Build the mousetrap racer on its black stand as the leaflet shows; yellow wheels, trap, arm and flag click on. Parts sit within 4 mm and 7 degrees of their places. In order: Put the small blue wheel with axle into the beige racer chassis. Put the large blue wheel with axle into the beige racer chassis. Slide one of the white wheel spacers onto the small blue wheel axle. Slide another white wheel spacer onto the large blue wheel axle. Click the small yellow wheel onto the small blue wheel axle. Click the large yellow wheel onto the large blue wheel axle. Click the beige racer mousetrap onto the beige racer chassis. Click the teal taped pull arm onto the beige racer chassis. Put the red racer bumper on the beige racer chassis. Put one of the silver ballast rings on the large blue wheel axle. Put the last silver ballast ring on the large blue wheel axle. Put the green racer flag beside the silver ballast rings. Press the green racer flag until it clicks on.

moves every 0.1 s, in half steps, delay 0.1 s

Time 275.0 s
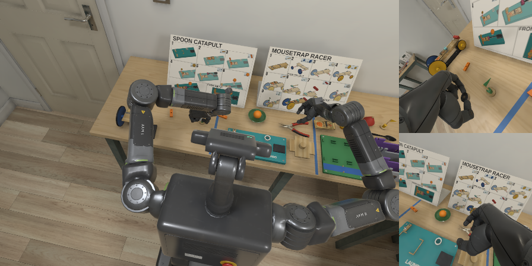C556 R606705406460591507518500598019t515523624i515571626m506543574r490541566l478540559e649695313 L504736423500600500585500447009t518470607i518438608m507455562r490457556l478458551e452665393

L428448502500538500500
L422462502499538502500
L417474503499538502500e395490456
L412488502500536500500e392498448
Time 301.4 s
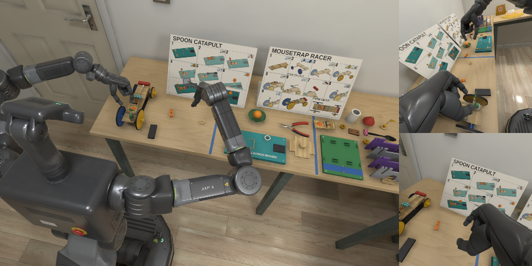C556 R499705426460591508521500598019t515523624i515571626m506543574r490541566l478540559e540695331 L425712429516593466408502462014t515473624i515432626m506457574r490460566l479461560e321675412

L492500494499460502500
L491498495499460502500
L494496495499460502500
L492498494499460502500
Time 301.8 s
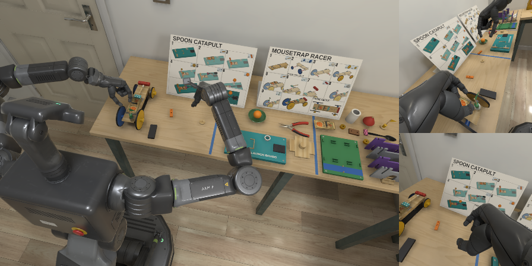C556 R499705426460591508521500598019t515523624i515571626m506543574r490541566l478540559e540695331 L424712429524593471421501439014t515473624i515432626m506457574r490460566l479461560e317668409

L492500494499458502500
L494510492499460502500e499470492
L498522493499464502500
L505548491500478500500
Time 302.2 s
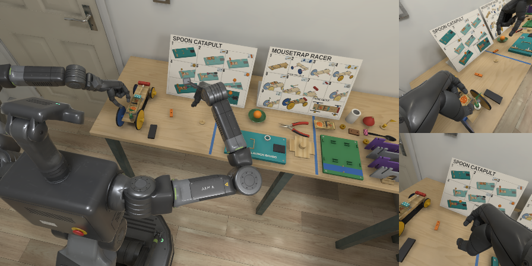C556 R499705426460591508521500598019t515523624i515571626m506543574r490541566l478540559e540695331 L423714428530593478441500419014t515473624i515432626m506457574r490460566l479461560e315662407

L508568491500490500500
L508568491
L508548494e515524513
L506534492e514512509
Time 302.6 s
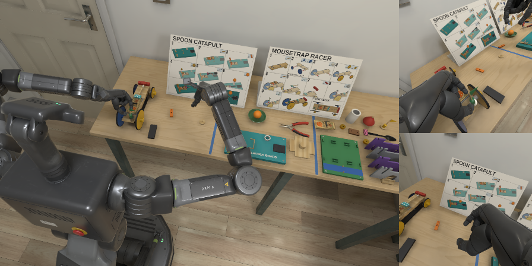C556 R500705426460591508521500598019t515523624i515571626m506543574r490541566l478540559e540695331 L425726427531593480447500415014t515473624i515432626m506457574r490460566l479461560e318666409

L508526491
L504516493
hold
hold
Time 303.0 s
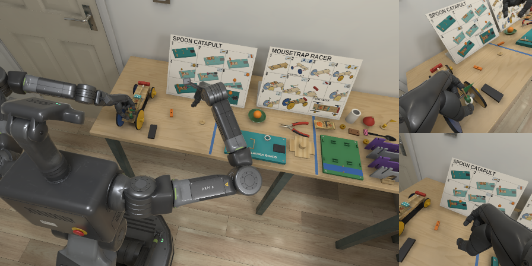C556 R500705426460591508521500598019t515523624i515571626m506543574r490541566l478540559e540695331 L427731425531593480447500415014t515473624i515432626m506457574r490460566l479461560e321668411

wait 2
L498498499t500495500i500506500
hold
Li501506500
Lt500496500i501506500
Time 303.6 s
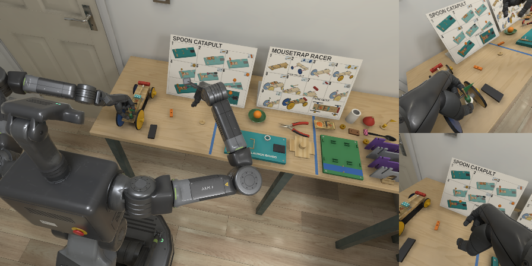C556 R500705426460591508521500598019t515523624i515571626m506543574r490541566l478540559e540695331 L427731425531593480447500415009t515470624i515436626m506457574r490460566l479461560e321668411

Lt500496500i501506500
Lt500496500i500506500
Lt500496500i500501499
Lt500497499i501506498
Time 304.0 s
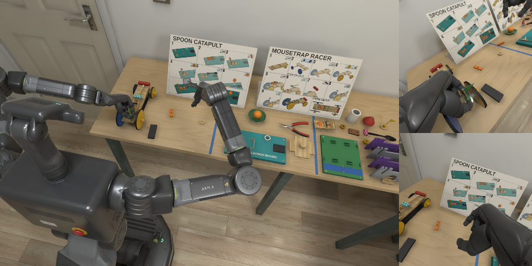C556 R500705426460591508521500598019t515523624i515571626m506543574r490541566l478540559e540695331 L427731426531593480447500415003t515467625i516441626m506457574r490460566l479461560e321668411

Lt501493497i502510496m500500498r500500498l500499498
Lt501489496i502514495m500500497r500500497l501500497
Li502513496m500500497
Li502512496m500500497r500500497l501500497
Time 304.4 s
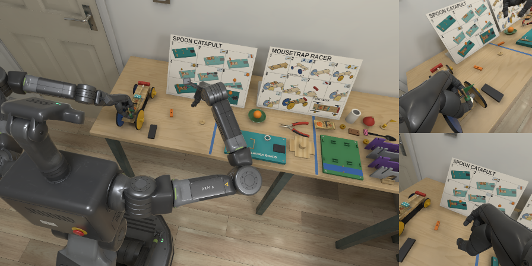C556 R499705426460591508521500598019t515523624i515571626m506543574r490541566l478540559e540695331 L427731426531593480447500415002t515466624i516442625m506457572r490460564l479461558e321668411

Lm500500497r500500497
Lm500500497l500500498
Lm500500497r500500497l500500498
L497498497500498500500
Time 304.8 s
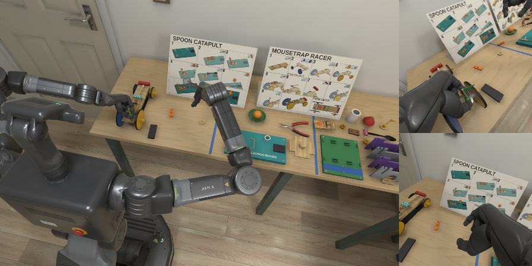C556 R499705426460591508521500598019t515523624i515571626m506543574r490541566l478540559e540695331 L427731426531593480447500415002t515466624i516442626m506456569r490460561l479461555e321668411

L497498497500490500500m500500497r500499497l500499498
L497498497500482500500
L497498497500478500500t502490497m500500497l500499498
L497498497501478498500t502492498i501509497
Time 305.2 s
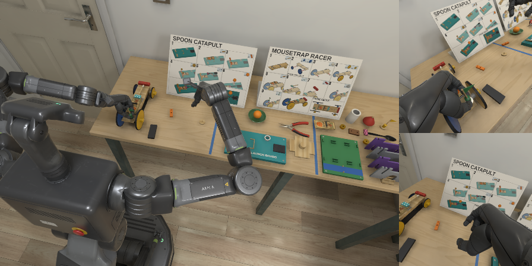C556 R500705426460591508521500598019t515523624i515571626m506543574r490541566l478540559e540695331 L427731426533593483454500411002t515466624i516442626m506456566r490459558l479460553e321668411

L497498497501486498500t500497499i500503499m500500501l500500501
Lt499500500i500499500r500500501
Lt499501500i500499500
Lt500502500i500498500
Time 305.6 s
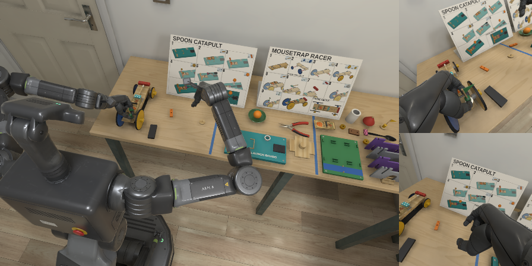C556 R500705426460591508521500598019t515523624i515571626m506543574r490541566l478540559e540695331 L427731426535593486461500408003t514467624i516441626m506456566r490459558l478460553e322669412

Lt500503500i500498500
Lt500506500i499493500m500500501r500501501l500501501
Li499493500m500500502r500500502l500500502
Lt501504500r500500502l500500502
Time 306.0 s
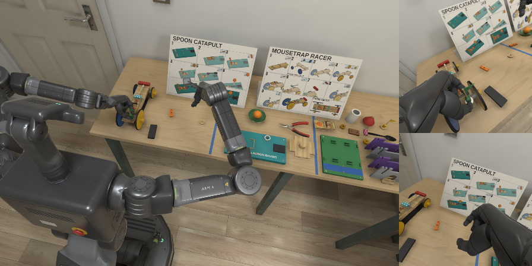C556 R499705426460591508521500598019t515523624i515571626m506543574r490541566l478540559e540695331 L427731426535593486461500408010t514471624i516437626m506456567r491460559l478460554e322669412

Lm500500502r499499504l500500502
Lm500500502
Lm500500502r500500504l500500502
L498496499m500500502r500500502
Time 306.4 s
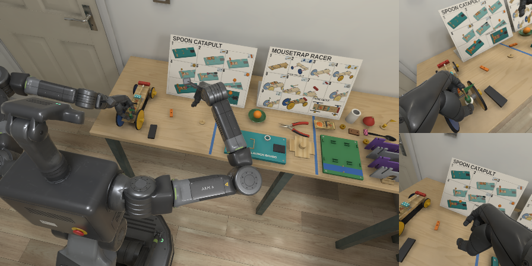C556 R499705426460591508521500598019t515523624i515571626m506543574r490541566l478540559e540695331 L427731426535593486461500408014t515474624i515433626m506456569r490459563l478460556e322669412

L494486500m500500502r500500502l501500502
L490474502m500500502r500500502
L486462504500500500500m500500502
L485456503m500500502r500501501l500500501
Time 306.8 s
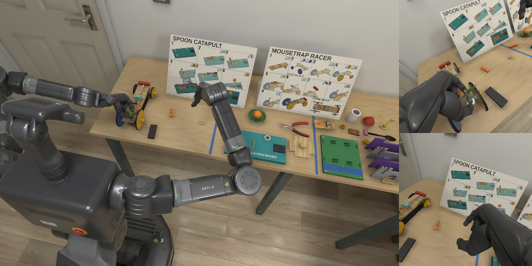C556 R500705426460591508521500598019t515523624i515571626m506543574r490541566l478540559e540695331 L426728426535593486461500408014t515474624i515432626m507457571r490459566l479460558e321668411

Re500498500 L486442504m500500502e484464484
L487434502m500500502e486462483
L490438502e490464484
L492456501
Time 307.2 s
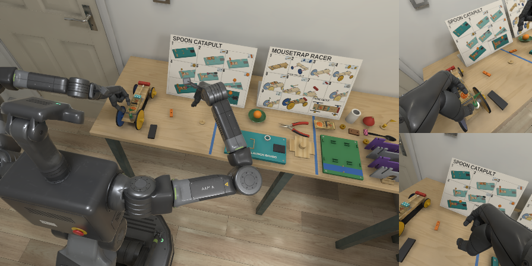C556 R499705426460591508521500598019t515523624i515571626m506543574r490541566l478540559e540695331 L423716427535593486461500408014t515474624i515432626m507457574r490460566l478460559e318662408

L494474500l501501501
hold
hold
hold
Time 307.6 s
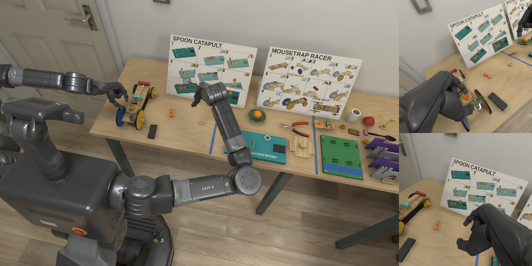C556 R500705426460591508521500598019t515523624i515571626m506543574r490541566l478540559e540695331 L423712427534593486461500408014t515474624i515432626m507457574r490460566l479461560e317659406

hold
L499500502500512500500
L500500503500524500500
L502508504500530500500
L503522503498530499500
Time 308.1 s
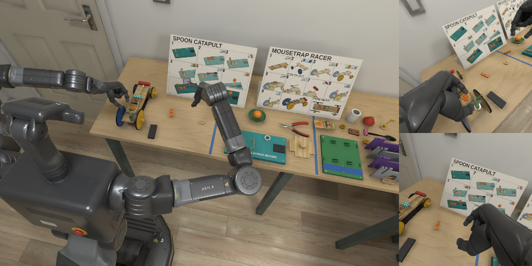C556 R499705426460591508521500598019t515523624i515571626m506543574r490541566l478540559e540695331 L423712428533593482452500412014t515474624i515432626m507457574r490460566l479461560e316660406

L507550498498520499500
L508568494
L509566489e512526513
L508550491
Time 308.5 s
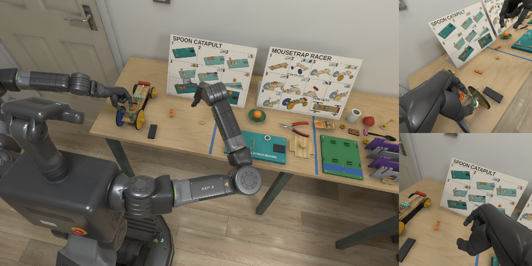C556 R499705426460591508521500598019t515523624i515571626m506543574r490541566l478540559e540695331 L425723427530593478442499419014t515474624i515432626m507457574r490460566l479461560e317666409

L508534491
L506530490
L504516495
hold
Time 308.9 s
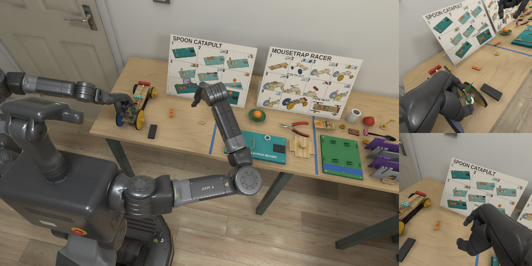C556 R500705426460591508521500598019t515523624i515571626m506543574r490541566l478540559e540694331 L427731426531593478442500418014t515474624i515432626m507457574r490460566l479461560e319670410

hold
hold
Lt500498500i500504499
Lt500496500i500507499
Li500506500
